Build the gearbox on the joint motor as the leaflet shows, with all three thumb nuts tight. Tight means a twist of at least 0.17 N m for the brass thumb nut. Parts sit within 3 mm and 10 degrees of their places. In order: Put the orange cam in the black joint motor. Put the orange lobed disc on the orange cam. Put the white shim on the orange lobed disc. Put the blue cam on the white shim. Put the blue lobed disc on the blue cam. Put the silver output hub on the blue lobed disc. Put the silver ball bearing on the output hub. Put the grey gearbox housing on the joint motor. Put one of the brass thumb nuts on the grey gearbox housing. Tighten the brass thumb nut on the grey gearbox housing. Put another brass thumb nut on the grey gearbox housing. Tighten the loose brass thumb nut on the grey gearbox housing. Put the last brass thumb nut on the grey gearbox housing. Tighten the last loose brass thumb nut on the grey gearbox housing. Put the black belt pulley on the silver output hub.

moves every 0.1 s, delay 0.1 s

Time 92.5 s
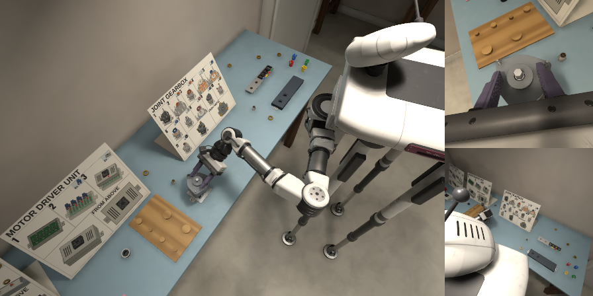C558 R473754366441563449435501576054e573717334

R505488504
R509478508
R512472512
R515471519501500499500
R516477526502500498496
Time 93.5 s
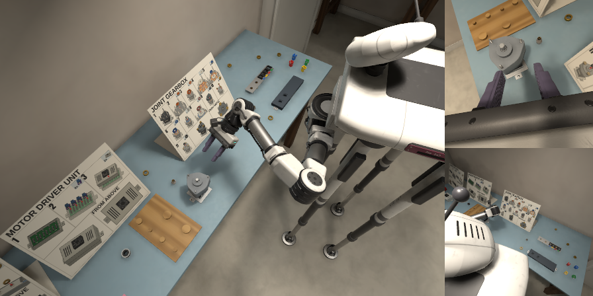C558 R486740390446570453435500576044e566702339

R521502556505500493497e468473528
R521502556505500493500e465481530
R521502556506500494500
R521502556506500494500
R521502556506500494500
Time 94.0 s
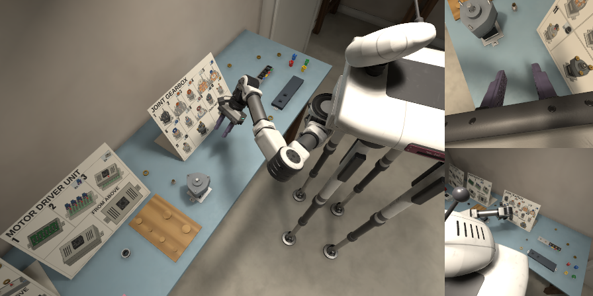C558 R498740421454580461435500576041e544691357

R521502557505500493500
R520501557505500493503
R518501557506500494500
R516501557506500494500
R513501558506500494500e473501548
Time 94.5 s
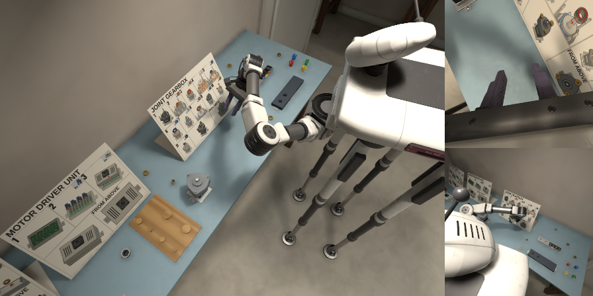C558 R507741450463587468435500576044e528688379

R509501559506500494496
R506501559506500494500
R504501559505501494500
R501501560505501494500
R499501560506500494500
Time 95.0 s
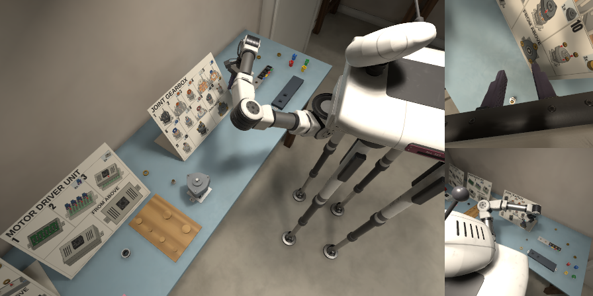C558 R510741481473593476435501576040e518689405

R498500559506500494500e491511548
R498500559506500494500
R498501559506500494500
R497500559506500495500
R497500559506501495500
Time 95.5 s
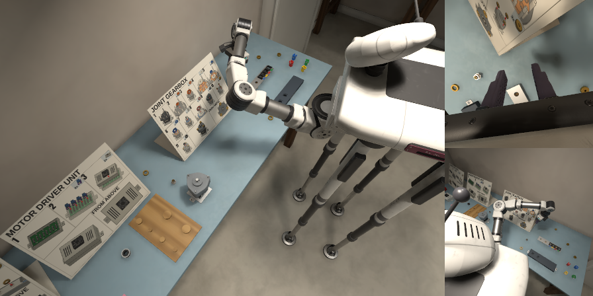C558 R509742511484597485435501576040e515693430

R497501560506501495500
R498501560506500494500
R498500558505500495500
R497502553505500495500
R497504546505501496500
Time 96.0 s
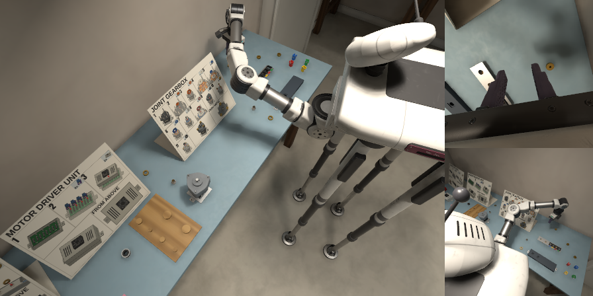C558 R508742541494600493435501576040e521699456

R497509538504500497500
R498513533504500498500
R497519527503500498500
R497523522502500498500
R498527517502500499500
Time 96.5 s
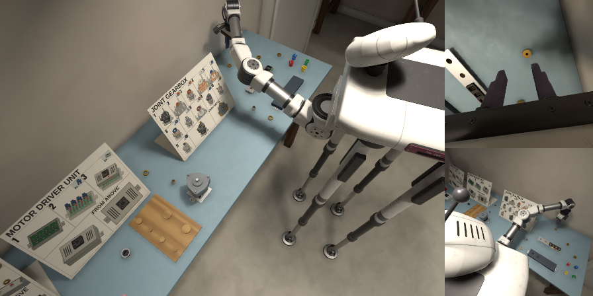C558 R507750557499600498435501576040e527705471

R499530512502500499500
R499532507
R499532503
R500526501
R499518500
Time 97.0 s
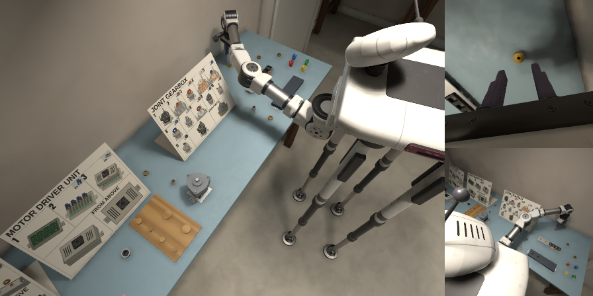C558 R507765560500600500435500576040e527713473

R500509500
hold
R500500500
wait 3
R500506500
R500514500
